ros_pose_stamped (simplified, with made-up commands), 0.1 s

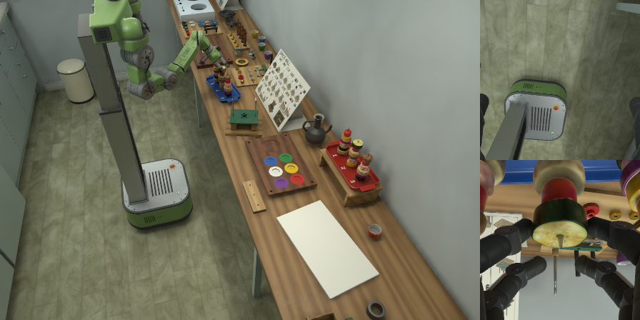R 552 111 1018, 57 8 -82, -15 99 0, 41, tips 18 -28 147, 18 29 146, -18 21 145, -18 -21 145. L 96 750 1008, 0 0 -100, 100 10 0, 126, tips 18 74 147, 18 -74 147, -18 -74 147, -18 74 147. Base. Camera 114 -1747 2141, 20 68 -71, 96 -28 0
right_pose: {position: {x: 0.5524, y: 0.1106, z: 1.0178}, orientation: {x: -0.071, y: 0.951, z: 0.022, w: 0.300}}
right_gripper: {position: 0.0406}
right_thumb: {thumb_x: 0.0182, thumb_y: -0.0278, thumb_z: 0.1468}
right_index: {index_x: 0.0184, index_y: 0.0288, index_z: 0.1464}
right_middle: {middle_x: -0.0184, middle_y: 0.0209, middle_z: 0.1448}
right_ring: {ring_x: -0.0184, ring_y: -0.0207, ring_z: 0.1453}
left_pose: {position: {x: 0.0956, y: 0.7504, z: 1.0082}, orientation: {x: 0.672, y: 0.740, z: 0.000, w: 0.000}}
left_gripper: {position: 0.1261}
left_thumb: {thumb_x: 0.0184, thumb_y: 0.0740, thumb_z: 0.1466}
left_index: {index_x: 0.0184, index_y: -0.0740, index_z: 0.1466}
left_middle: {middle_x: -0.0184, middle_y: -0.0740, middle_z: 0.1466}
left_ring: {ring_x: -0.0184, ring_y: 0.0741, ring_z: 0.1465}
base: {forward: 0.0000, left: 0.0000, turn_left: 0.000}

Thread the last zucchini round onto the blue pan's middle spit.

right_pose: {position: {x: 0.5520, y: 0.1104, z: 1.0124}, orientation: {x: -0.071, y: 0.951, z: 0.022, w: 0.300}}
right_gripper: {position: 0.0384}
right_index: {index_x: 0.0184, index_y: 0.0283, index_z: 0.1464}
right_middle: {middle_x: -0.0184, middle_y: 0.0213, middle_z: 0.1448}
right_ring: {ring_x: -0.0184, ring_y: -0.0206, ring_z: 0.1454}
left_pose: {position: {x: 0.0955, y: 0.7506, z: 1.0080}, orientation: {x: 0.672, y: 0.740, z: 0.000, w: 0.000}}
base: {forward: 0.0000, left: -0.0002, turn_left: 0.000}
